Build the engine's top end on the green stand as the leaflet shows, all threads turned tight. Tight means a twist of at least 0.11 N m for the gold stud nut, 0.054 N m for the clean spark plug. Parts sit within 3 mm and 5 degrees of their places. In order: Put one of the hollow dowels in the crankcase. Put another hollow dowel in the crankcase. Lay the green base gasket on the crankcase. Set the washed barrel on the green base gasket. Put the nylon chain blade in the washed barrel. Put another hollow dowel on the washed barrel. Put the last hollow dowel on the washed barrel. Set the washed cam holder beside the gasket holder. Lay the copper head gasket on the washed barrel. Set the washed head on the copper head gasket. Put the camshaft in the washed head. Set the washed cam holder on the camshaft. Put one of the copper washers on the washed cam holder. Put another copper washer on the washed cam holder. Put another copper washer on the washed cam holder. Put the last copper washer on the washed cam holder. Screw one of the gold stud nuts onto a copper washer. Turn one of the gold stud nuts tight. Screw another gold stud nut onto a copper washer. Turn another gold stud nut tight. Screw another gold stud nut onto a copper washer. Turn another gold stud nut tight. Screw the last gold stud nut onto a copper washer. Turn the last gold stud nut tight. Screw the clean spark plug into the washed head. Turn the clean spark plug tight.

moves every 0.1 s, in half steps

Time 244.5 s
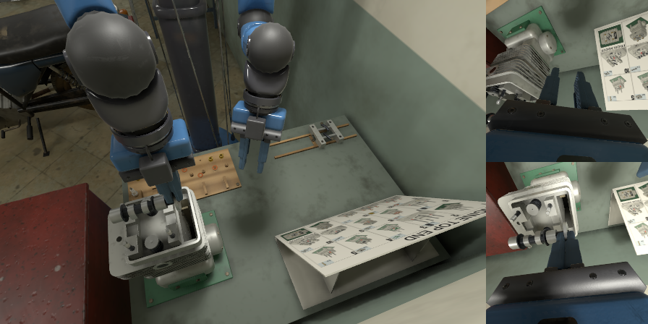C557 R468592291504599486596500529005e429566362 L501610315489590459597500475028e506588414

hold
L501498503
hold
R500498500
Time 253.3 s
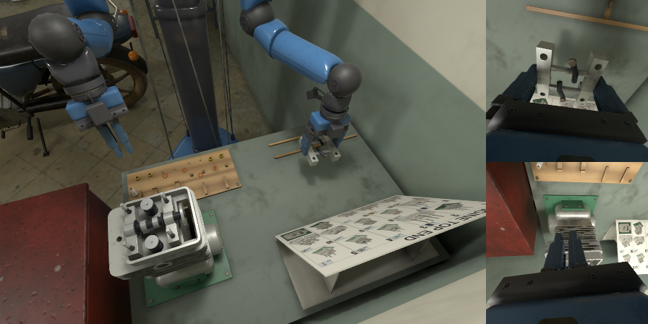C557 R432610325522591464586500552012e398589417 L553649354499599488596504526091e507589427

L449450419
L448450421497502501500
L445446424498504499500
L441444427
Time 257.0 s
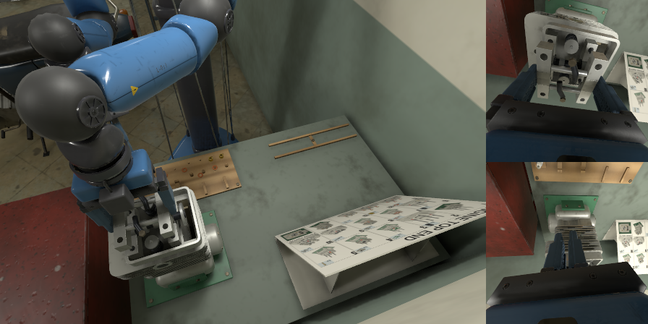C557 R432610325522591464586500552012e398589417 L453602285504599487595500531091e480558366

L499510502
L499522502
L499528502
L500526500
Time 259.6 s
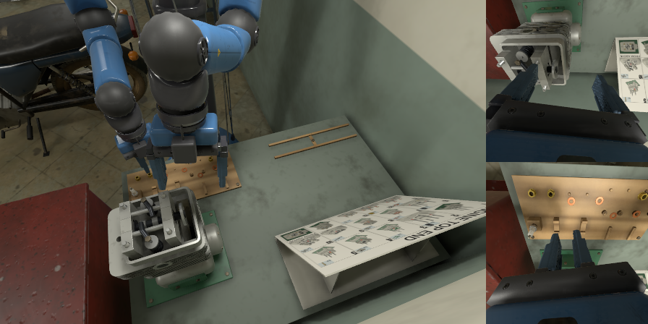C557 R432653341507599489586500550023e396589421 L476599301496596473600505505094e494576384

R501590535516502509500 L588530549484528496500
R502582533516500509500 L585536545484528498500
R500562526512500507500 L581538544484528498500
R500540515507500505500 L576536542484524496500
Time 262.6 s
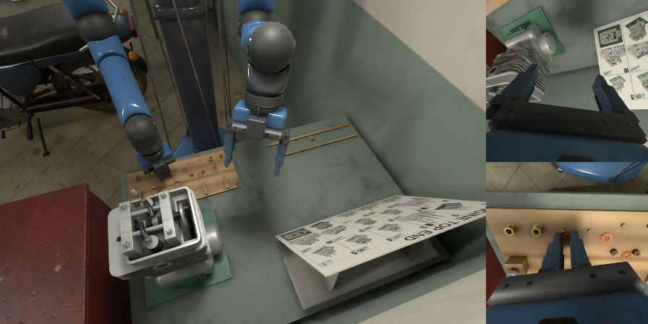C557 R433676348500600500587500550016e399589414 L502610316489590459597500475094e506588413

R499472497
R500462483502502501500
R501460466
R494448446499500502500
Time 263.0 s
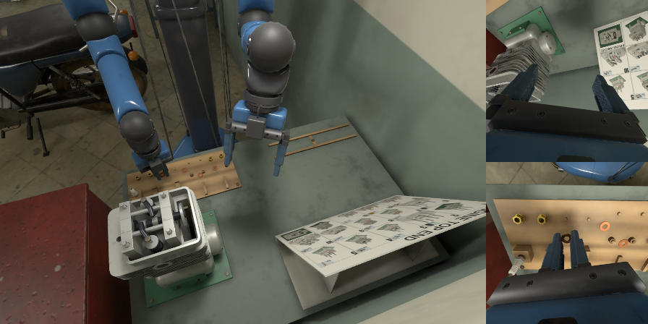C557 R433669344500600501587500549016e399589413 L502610316489590459597500475094e506588413

R484434433498498504500
R476422432498498506500
R472416437496498505500
R471412443494498504500
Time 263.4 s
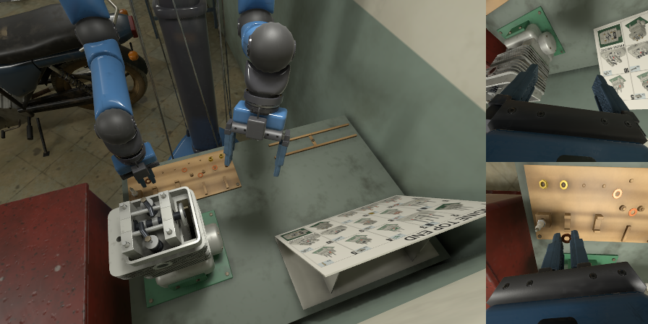C557 R429652330497600499586503550016e402589405 L502610315489591459597500475094e506588413

R472410446495498502500
R477410445496498500500
R482410443496498498500
R488412439496500498500
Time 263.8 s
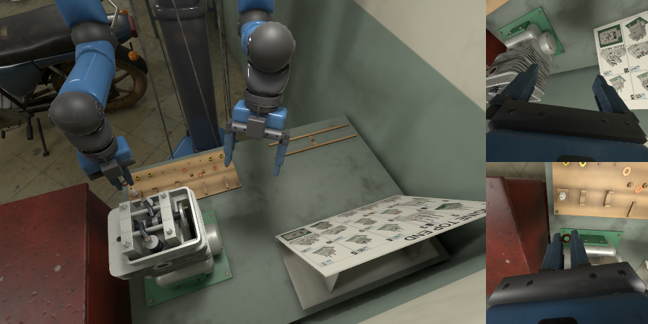C557 R424632317497600494586505551016e404587396 L502610316489590459597500475094e506588413

R495416433497500497500
R505420429498498495500
R514424424500500494500
R524432419502500494500
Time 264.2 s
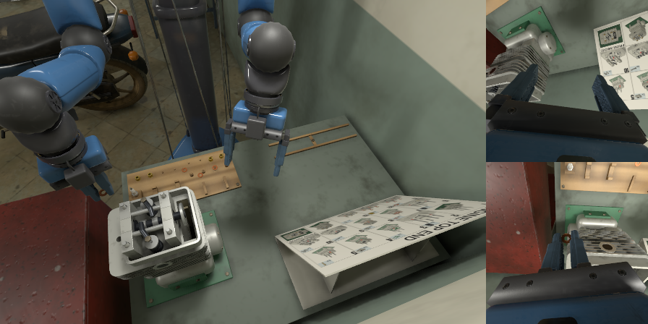C557 R424614301501600494586503551016e407582379 L502610315489590459597500475094e506588413

R533440418502500494500
R546448419504500495500
R554456420503502497500
R565468429504504502500
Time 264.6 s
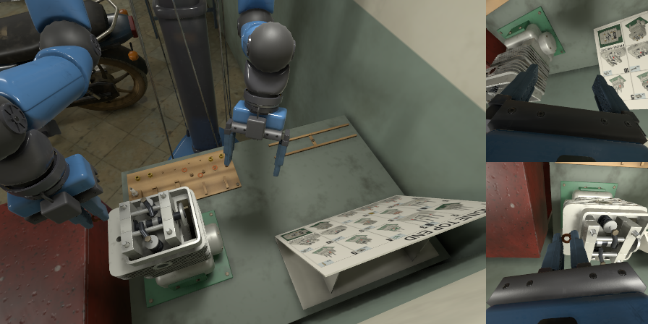C557 R432603285504600497586499551016e413569359 L502610315489591459597500475094e506588413

R572482441505504504500
R561494462504502506500
R541502480502502505500
R520504493
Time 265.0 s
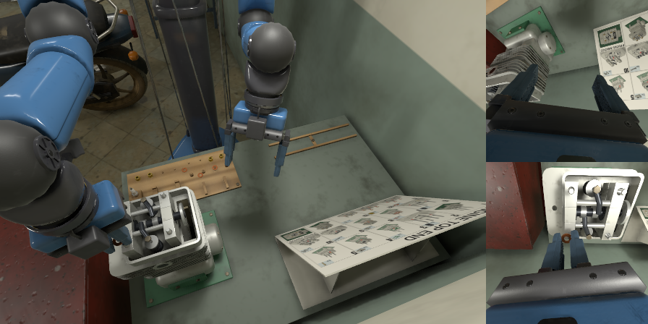C557 R447600274500600501587500549016e421556348 L502610315489591459597500475094e506588413

hold
hold
hold
R500506500502500501500
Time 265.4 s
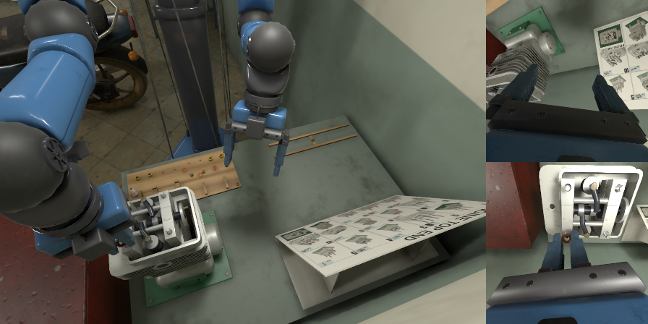C557 R448600274500600500587500549016e422556348 L501610315489591459597500475094e506588413

R500512500506500502500
R499514502
R500514500
R500516500
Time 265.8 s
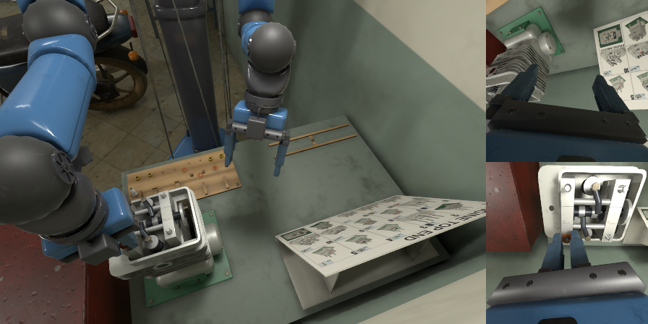C557 R448603274499600503587500549016e422555347 L502610315489591459597500475094e506588413

R499512502
R499508502
hold
hold
R500502500500500500510
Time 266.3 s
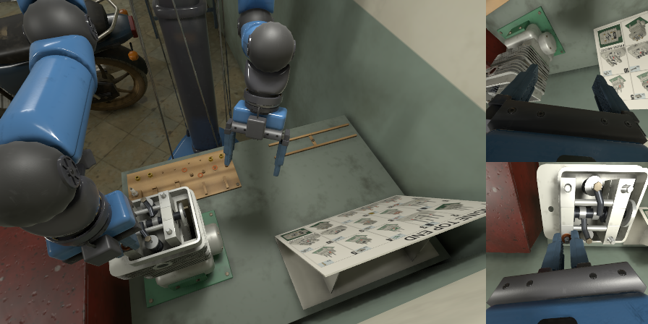C557 R448605274499600502587500549016e422555347 L502610315489590459597500475094e506588413

R500502500500500500507
hold
hold
hold
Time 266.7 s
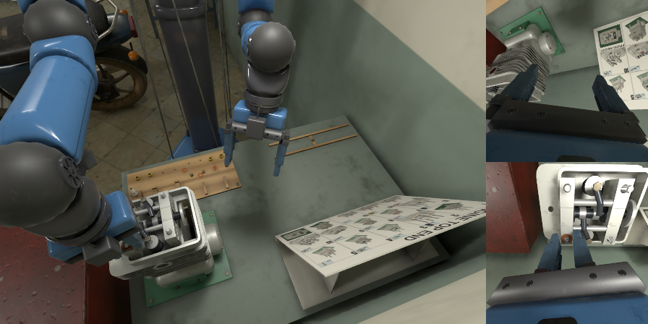C557 R448606274499600502587500549024e422555347 L502610315489590459597500475094e506588413

hold
R499498502
hold
hold
hold
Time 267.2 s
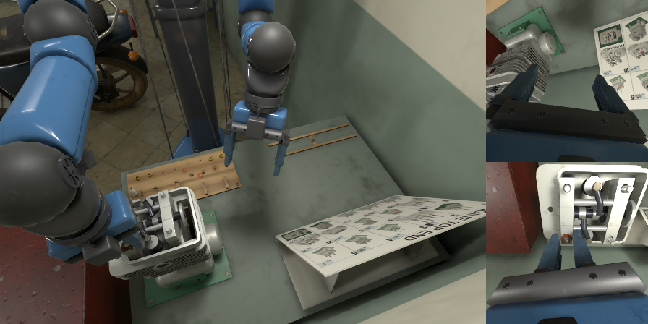C557 R448606274499600503587500549024e422555347 L502610315489590459597500475094e506588413

R498484499 L494512509503500499460
R496470500 L486528518507500499460
R483468506499498497500 L478548534510498497460
R462478515496496494500 L470564546514496497500
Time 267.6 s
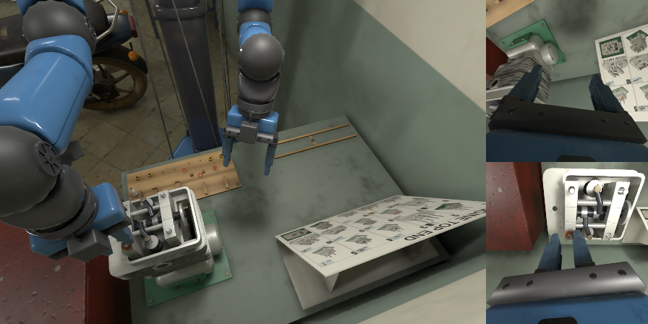C557 R445600274500600502587499550023e421556348 L498618321491593464597500476074e505588417

R439490527491496490500 L463574554516498498460
R420500537485498490500 L460578557517498496460
R414510547479498489500 L460580557517496496469
R417516555477498488500 L462578556517496496500
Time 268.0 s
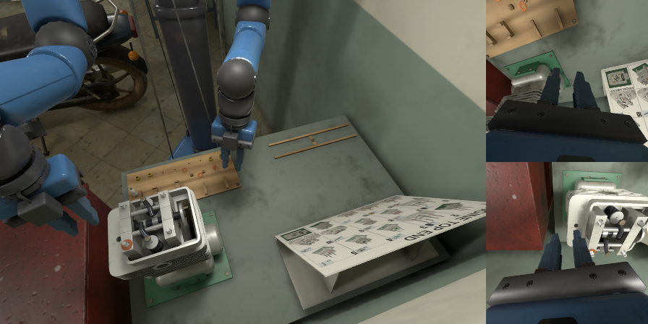C557 R428601283509599488586498552023e410571360 L489636333494597477598501478023e504589424

R420524558477500488500 L464578557517498496500
R425530558475502488500 L465578555516498498500
R429534558475500488500 L462580556516498498500
R436532556479500487500 L462578556517498496500
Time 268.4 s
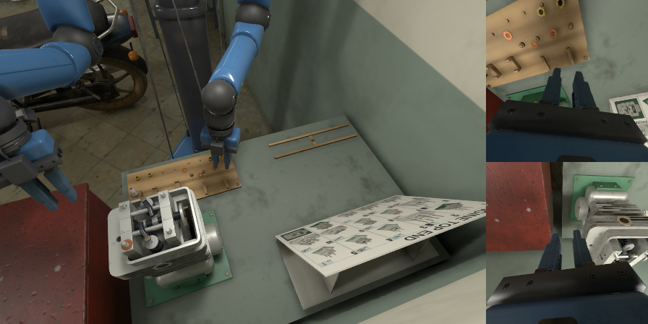C557 R411607296519594470586500552023e400584384 L481654345497599489598500480023e505589428

R452524543484500491500 L463574554517498496500
R469516528489500495500 L467568549514498497500
R486508514 L475552535512498498500
L485534522507498499500
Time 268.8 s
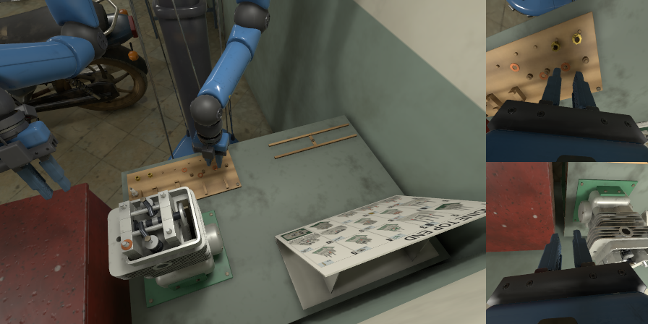C557 R405610301522590464586500552023e397588396 L475667354500600498598500482023e504589427

R501500498 L494516510
L498504504502500501500
hold
hold
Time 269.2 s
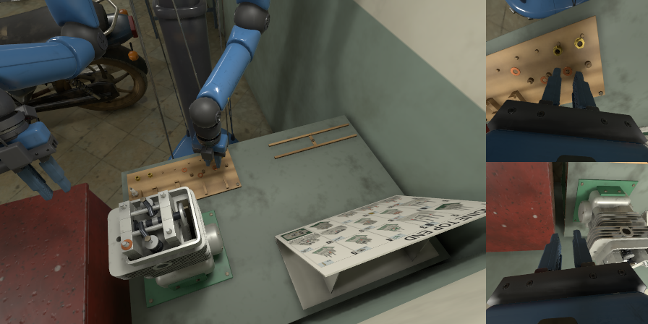C557 R405610301522591464586500552023e397587396 L474669355500600500598500482023e504589427

L502506501
L503516499
L501520498
L501520498
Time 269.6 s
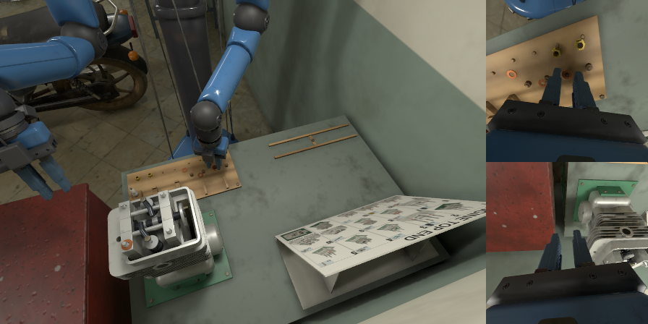C557 R405610301522591464586500552023e397587396 L474672355500600500598500482023e503589426

L500516500
L500512500
hold
hold
L500500500
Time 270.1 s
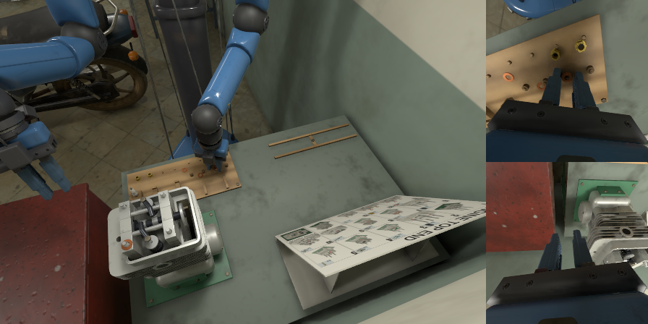C557 R405610301522591464586500552023e397587396 L474674355500600500598500482023e503589425

hold
L500500500500500500477
hold
hold
hold
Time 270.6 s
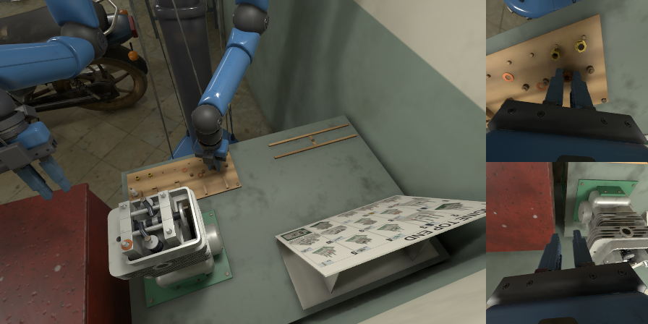C557 R405610301522591464586500552023e397587396 L474675355500600500598500482016e503589425

hold
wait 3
L500484500
L501468498
L500462489
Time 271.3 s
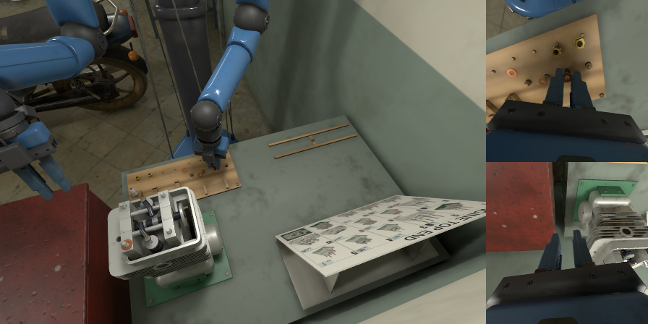C557 R405610301522591464586500552023e397587396 L474670355500600500598500482016e503589426

L502460475500498500500
L504452452503498499500
L507446434503502497500
L511440425502504496500
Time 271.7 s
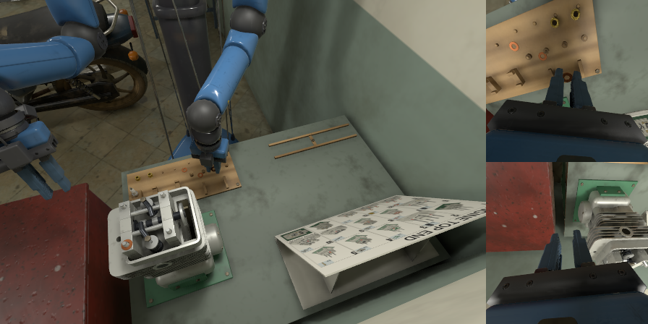C557 R405610301522591464586500552023e397587396 L475659343501600501598499482016e501589419

L514434424502508496500
L515426426501508498500
L514422432500508500500
L513418436497508501500
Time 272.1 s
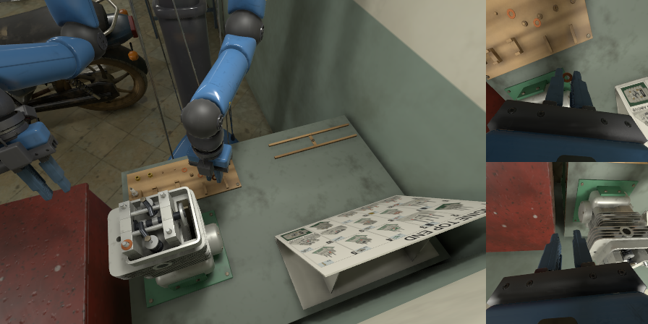C557 R405610301522591464586500552023e397587396 L478645329502600502597499477016e498586405

L511416440497506501500
L507414445497504501500
L507410447497502503500
L502410447496498505500
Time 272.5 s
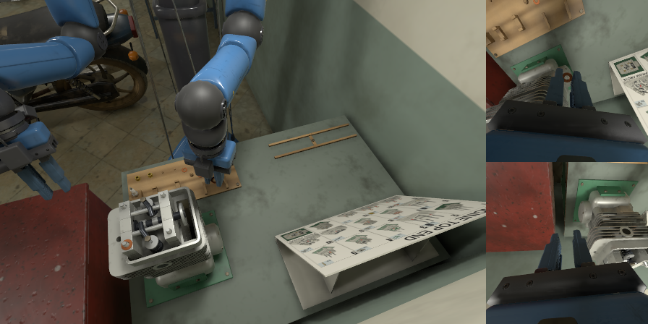C557 R405610301522591464586500552023e397587396 L481623315500600499596500474016e497581393

L497412445496496505500
L488418439496496505500
L478428431496494505500
L469442423499492502500
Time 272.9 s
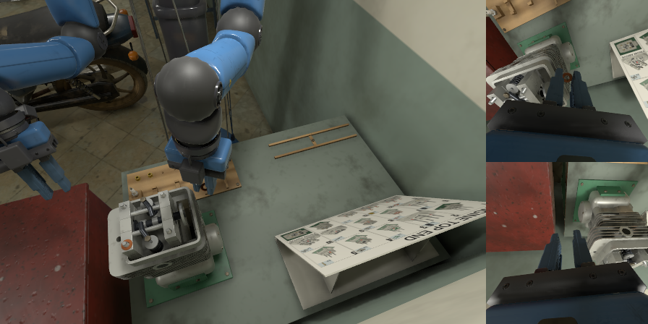C557 R405610301522591464586500552023e397587396 L478607302496600496597503477016e495573379

L460456419502492501500
L451472418503494499500
L448486425503496497500
L459496447502500494500
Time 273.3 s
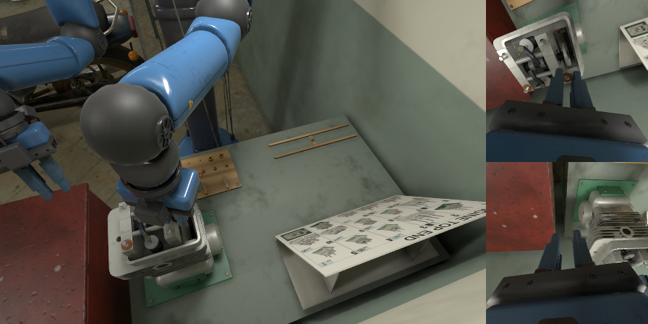C557 R405610301522591464586500552023e397587396 L467600283498600499598502481016e488556361

L472500469502500496500
L486502488501500498500
hold
hold
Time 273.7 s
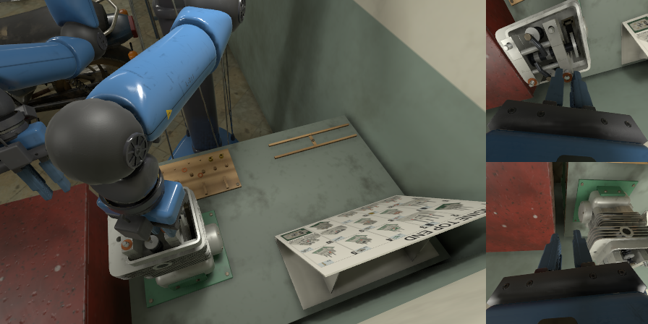C557 R405610301522591464586500552023e397587396 L465601280500600500598500481016e485549357

hold
L500506500503500499500
L498514499504500500500
L498516499
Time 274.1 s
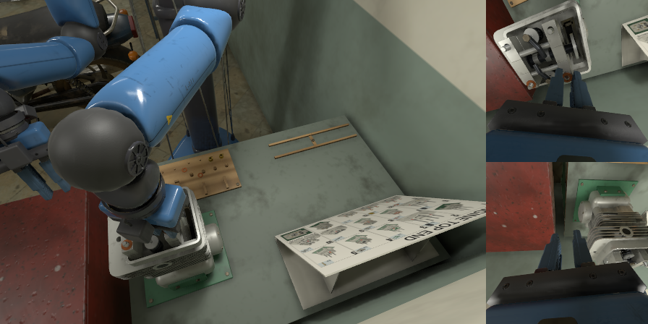C557 R405610301522591464586500552023e397587396 L464602280500600502598500481016e485547356

L501514498
L502514501
L500512500500500500500
L499508502
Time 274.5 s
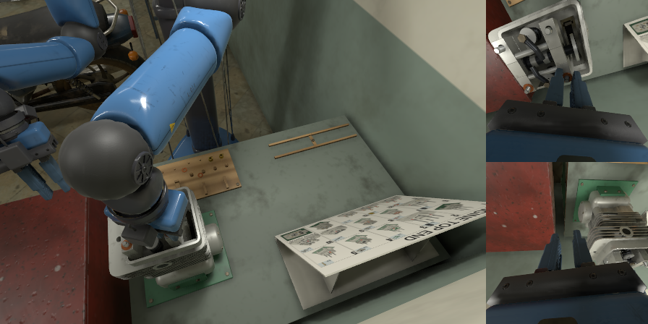C557 R405610301522591464586500552023e397587396 L465606280500600502598500481016e485547356

hold
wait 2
L500500500500500500510
L500500500500500500507
hold
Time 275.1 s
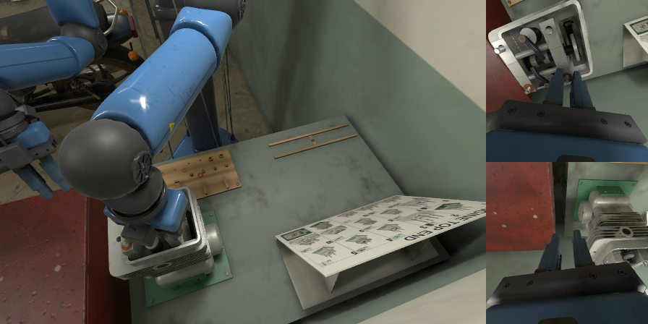C557 R405610301522591464586500552023e397587396 L464606280500600502598500481021e485547356

hold
hold
hold
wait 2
L500486500
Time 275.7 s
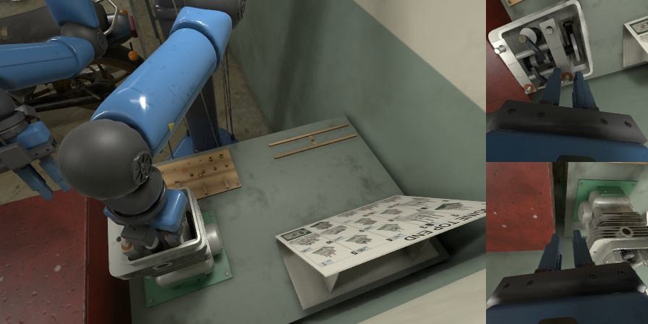C557 R405610301522591464586500552023e397587396 L464606280500600502598500481023e485547356

L504470502
L515468510502504501500
L531476525504506500500
L549496544506508500500
